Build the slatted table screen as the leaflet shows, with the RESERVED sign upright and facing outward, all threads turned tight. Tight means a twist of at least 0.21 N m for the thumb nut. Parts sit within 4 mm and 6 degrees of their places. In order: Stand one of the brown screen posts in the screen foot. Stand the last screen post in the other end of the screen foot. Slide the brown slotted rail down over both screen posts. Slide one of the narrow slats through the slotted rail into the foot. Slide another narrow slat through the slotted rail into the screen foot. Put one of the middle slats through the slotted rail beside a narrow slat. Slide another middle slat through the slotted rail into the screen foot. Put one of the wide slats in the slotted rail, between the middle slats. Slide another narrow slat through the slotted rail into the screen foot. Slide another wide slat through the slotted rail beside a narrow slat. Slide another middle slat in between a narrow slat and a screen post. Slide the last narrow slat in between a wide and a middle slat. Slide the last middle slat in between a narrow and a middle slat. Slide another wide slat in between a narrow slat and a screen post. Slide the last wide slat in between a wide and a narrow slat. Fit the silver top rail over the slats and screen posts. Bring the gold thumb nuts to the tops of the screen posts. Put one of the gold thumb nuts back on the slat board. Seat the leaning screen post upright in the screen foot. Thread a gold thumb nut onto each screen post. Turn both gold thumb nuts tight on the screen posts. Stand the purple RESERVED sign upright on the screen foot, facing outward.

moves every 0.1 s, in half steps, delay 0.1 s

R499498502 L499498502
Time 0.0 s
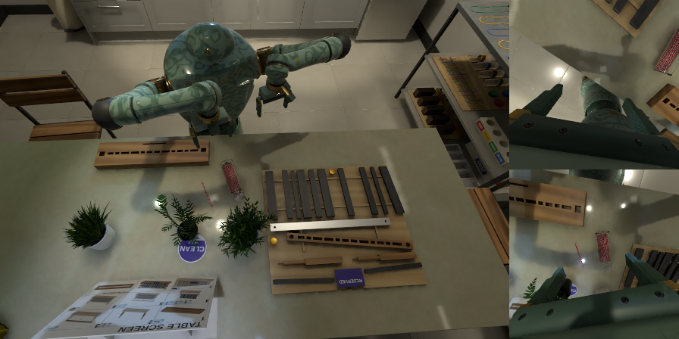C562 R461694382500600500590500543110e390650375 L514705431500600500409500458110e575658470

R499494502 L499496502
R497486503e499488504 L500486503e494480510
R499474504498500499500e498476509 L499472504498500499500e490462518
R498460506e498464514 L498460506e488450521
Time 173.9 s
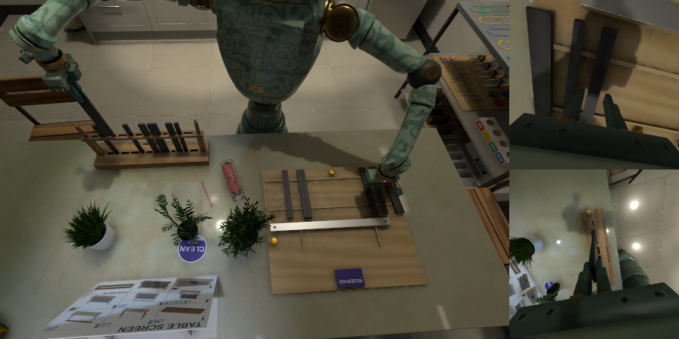C562 R354665402499600500493500600009e375610471 L618747361500600500400500492035e631643416

R499514507 L501528498
R500520503 L500516500500500500465
R499518502
R499514502 L500502500
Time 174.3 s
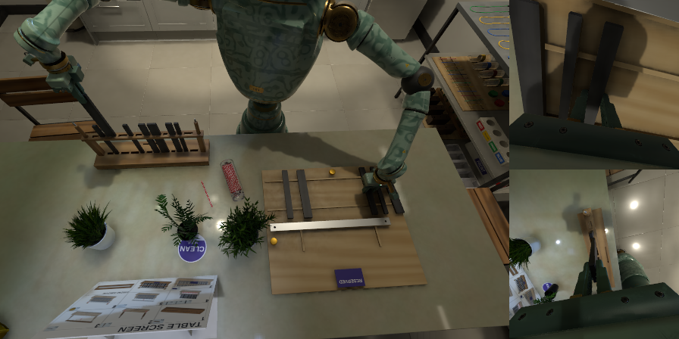C562 R354668403500600500493500600009e374612473 L618752361500600500400500492023e628648415

hold
R503502500
hold
hold
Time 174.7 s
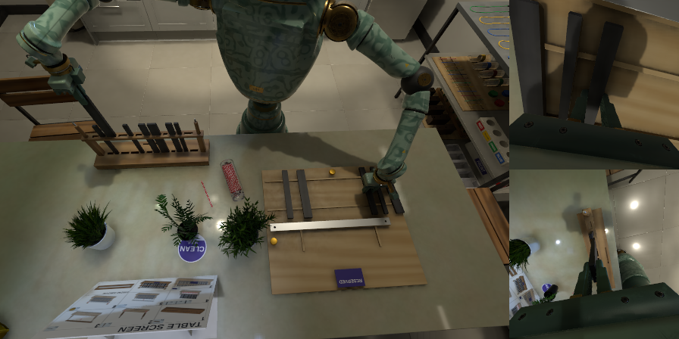C562 R354669403500600500493500600009e374612473 L618752361500600500400500492023e628649414

hold
R500508500 L500492500
R500520500 L500480500
R502540501 L500458500
R500556503 L499444502
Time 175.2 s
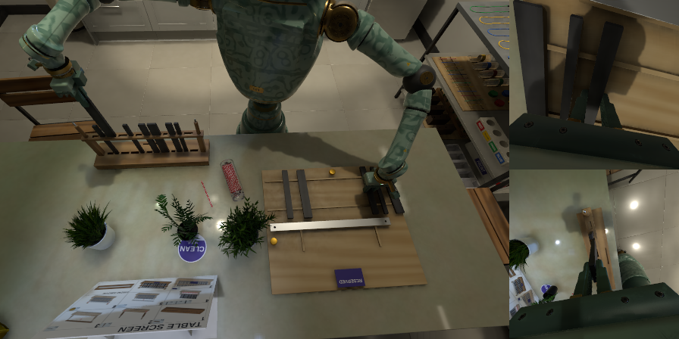C562 R354673403499600500493500600009e374613473 L618749361500600500400500492023e629647415

R500568503 L500450500
R500570500500500500500 L500466500
R500570500 L500482500
R502564501 L500492500
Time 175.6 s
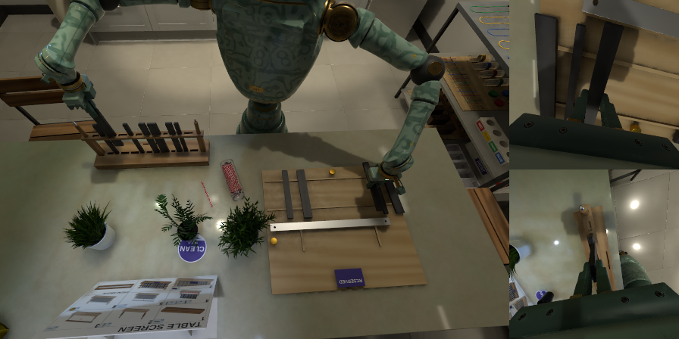C562 R354687403500600500493500600009e373619473 L618740361500600500400500492023e632640416

R502552501e502512494
R500538500
R500528500
R500524503
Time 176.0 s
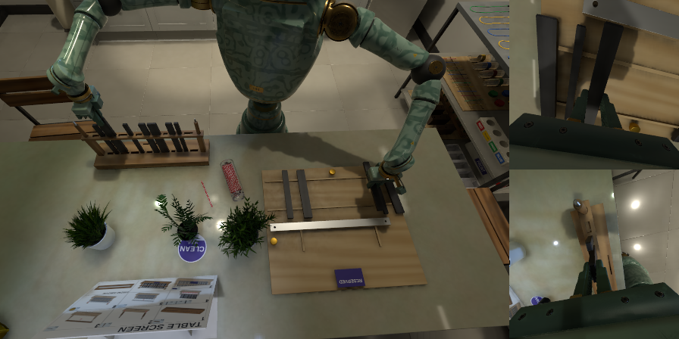C562 R355698403500600500492500600009e374622471 L617740361500600500400500492023e632639416

R499514502
R500508503
R502504501
R502500501502500501500
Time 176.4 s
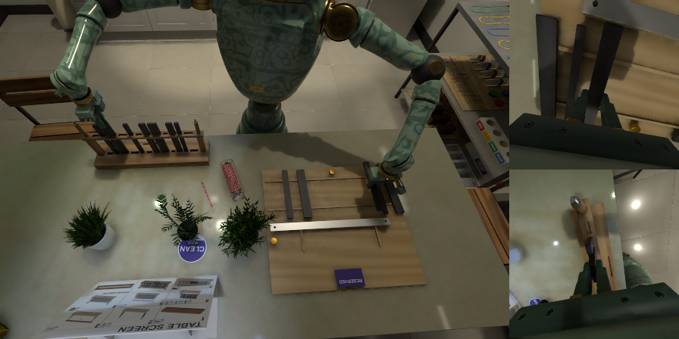C562 R355701403499600500492500600009e374624470 L617740361500600500400500492023e632639416

R500498500
hold
hold
R500504503 L483496501500508503500
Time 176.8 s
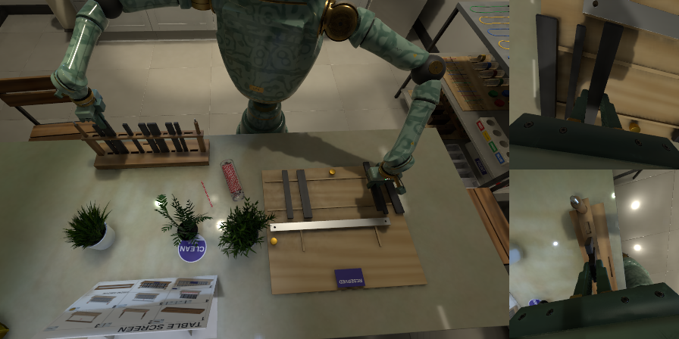C562 R355701403499600500492500600009e374624470 L618740361500600500400500492023e632639416

R500508503 L463490503502516507500
R499516502 L431482504502530513500
R499520502 L400474507503542518500
R500518500 L381472507502548523500
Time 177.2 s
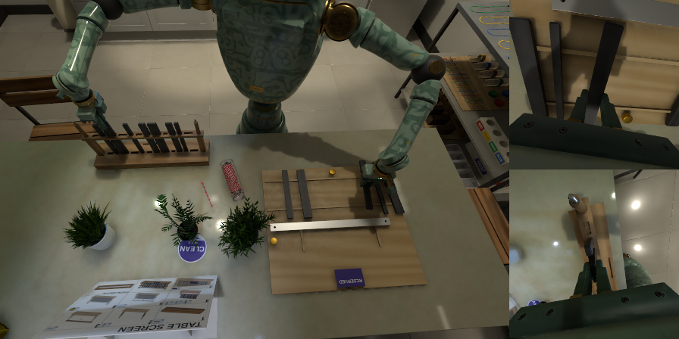C562 R355704403499600500492500600009e374625470 L607737362494600502401493509023e632639416

R500512500500500500519 L374470509499552526500
R502504501 L372468509498552527500
R500494503 L372466509495552527500
R502472501 L374468509494552526500
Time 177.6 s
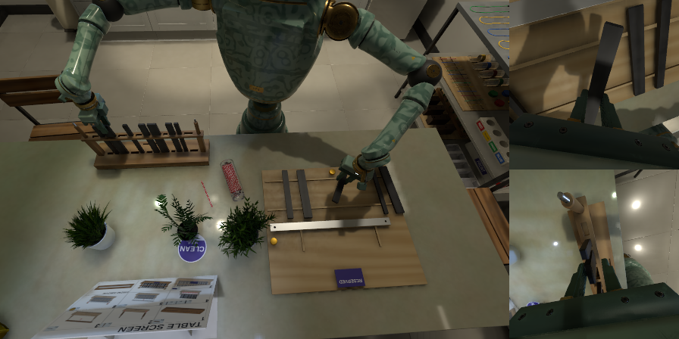C562 R355706403499600500492500600028e374626469 L580730364477597506414477545023e630642414

R503452500 L373468508492552528500
R517436496500494497500 L373468508488550529500
R538434493498488493508 L373466508487548531500e466532472
R571448484496476486500 L374468509485546530500
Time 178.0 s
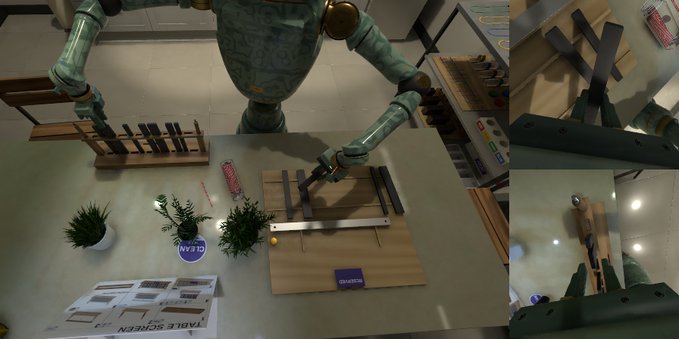C562 R357695403501600499490501599028e374623471 L553723366461592510443467575023e624649409

R599466476494466482500e501486498 L374466509483546530500
R617478470491460479500e502492494 L374466509480546530500
R626480468488458477500e503498490 L374466506479544532500
R628482469487458476500e504504485 L376466508477542530500
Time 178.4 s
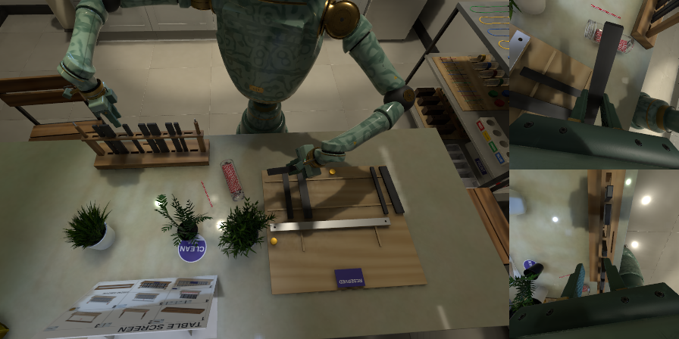C562 R378688397514599495466509594036e374620472 L526716368446583515480470593023e615657403

R629482468484458476500e507504477 L376464508474542531500
R629484468481458476500e508506475 L377466509473540532500
R629482468480458478500 L386468508473536532500
R629482468477460478500 L411474506479526524500
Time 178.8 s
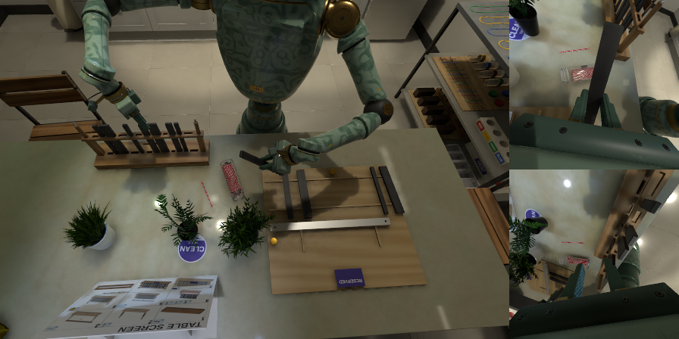C562 R405684390532594491443527577036e375620467 L499709369434572519515488598023e600667398

R631482469474460478500 L439482504486516517500
R631480469473460480500 L469490503492508509500
R629480468473462480500e520518454 L492498501
R629480468470464480500e523520454
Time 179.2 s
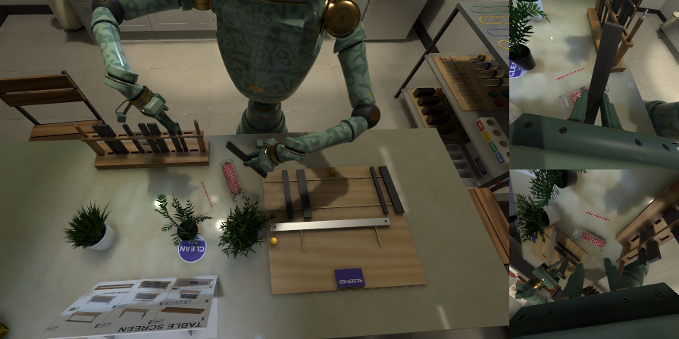C562 R432681384549586487429548552036e378624460 L488705370428567520527500596023e591671396

R629482468469468481500e527526452
R624488471475474484500e533528449
R611496474479480488500e535526449
R586504479
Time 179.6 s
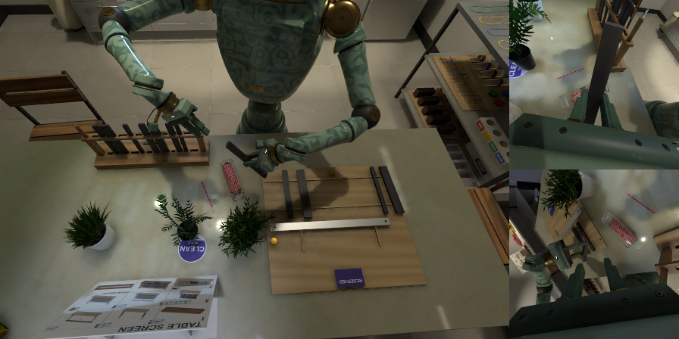C562 R458678377562577484428564525036e384629449 L488706370428567520526499596023e591671396

R558512487495496496500
R529510493
R510504498498500499500 L499498502
hold
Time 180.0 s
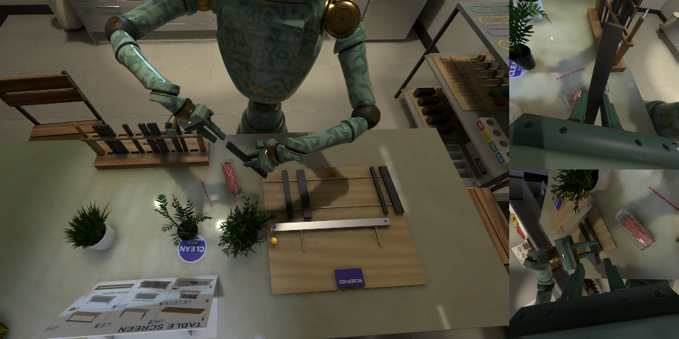C562 R468680375565574483428567520036e389632442 L488706370428567520526499596023e591671396

hold
hold
R504506501
R510514501
R521526500
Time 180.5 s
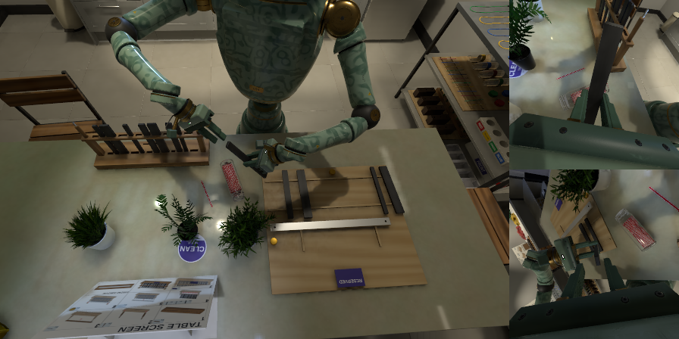C562 R469681375565574483428567520036e389632442 L488706370428567520526499596023e591671396

R530536499
R534542500502502501500
R533540499
R524528499
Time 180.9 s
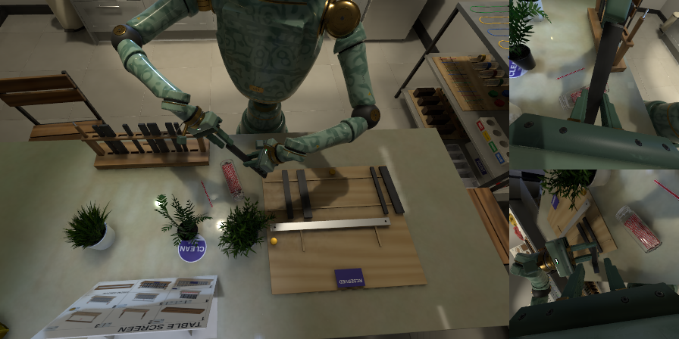C562 R475688374564575483428566521036e392636439 L488706370428567520526499596023e591671396

R514518502500500500464
R507508501
hold
hold
